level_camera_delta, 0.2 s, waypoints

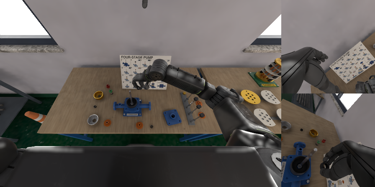R -14 459 339, -3 100 -5, -81 1 59, 15, tips 13 25 105, 20 52 105, 5 53 105, -8 34 52, -18 34 47. L 10 72 353, 0 100 0, 0 0 -100, 81, tips 13 10 103, 18 -89 104, 3 -90 105, -11 -90 102, -24 -88 86. Base. Head 0 57. Camera 1538, 0 84 54, 100 0 0

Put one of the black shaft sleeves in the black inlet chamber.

R455495508501488501486t500504499i500499500m500498500r500500501l500500500 L500500500500500500500 B500500500
